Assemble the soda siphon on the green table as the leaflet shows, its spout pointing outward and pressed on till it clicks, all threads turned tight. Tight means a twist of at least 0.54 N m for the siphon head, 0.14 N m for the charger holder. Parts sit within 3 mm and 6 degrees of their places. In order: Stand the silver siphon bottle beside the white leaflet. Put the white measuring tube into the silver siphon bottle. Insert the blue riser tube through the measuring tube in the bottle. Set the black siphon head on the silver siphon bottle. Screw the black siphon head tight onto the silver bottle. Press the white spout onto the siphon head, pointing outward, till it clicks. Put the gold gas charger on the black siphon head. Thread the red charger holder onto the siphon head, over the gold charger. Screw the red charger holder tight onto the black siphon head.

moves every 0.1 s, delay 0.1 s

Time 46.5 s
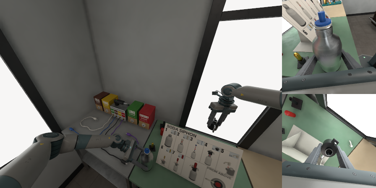C529 R618623366501600500599499515055e651544287 L512681336583550478474500403085e392604314

R429475480499440501500
R428478480499440501500
R427480480499439500500
R426481480499440500500
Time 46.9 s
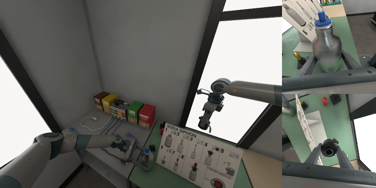C529 R595616360501600500566499575055e647539292 L512681336583550478474500403085e392604314

R426482480499440500500e475485530
R426482479499440501500e471484532
R427481479500440501500e468483532
R427481479500440501500e464484534
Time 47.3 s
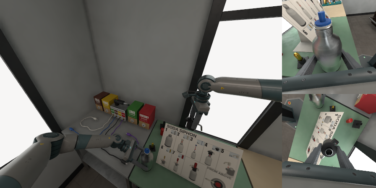C529 R571610353501600500503500600055e638534302 L512681336583550478474500403085e392604314

R428481480500440501500e461485535
R427482480499440500500e457486537
R427484480499441500500e453487537
R426488479500441500500e449490537
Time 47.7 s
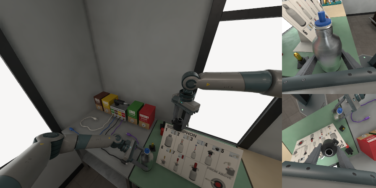C529 R550605348501600500445500584055e629529310 L512681336583550478474500403085e392604314

R425494479500443501500e444494537
R424504479500447501500e440501538
R427517479500453501500e438508537
R436535482500460500500
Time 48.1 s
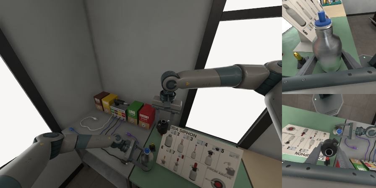C529 R523605341500600500404500527055e605527325 L512681336584550478474500403085e392604314

R449551485500468500500
R466563489500477501500
R482567493500484501500
R493559496e490538511
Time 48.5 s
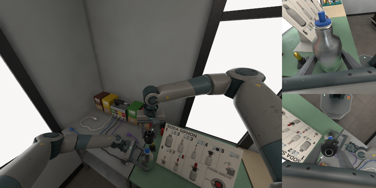C529 R509624337500600500400500496055e592538334 L513681336584550478474500403085e393604314

R498545498
R500526499
hold
R501503499500500500500
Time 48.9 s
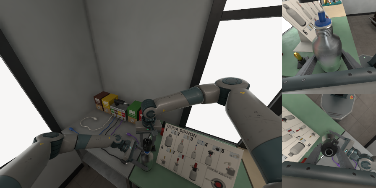C529 R508635336500600500400500493055e590545336 L512681336584550478474500403085e392603314

hold
hold
hold
hold
hold
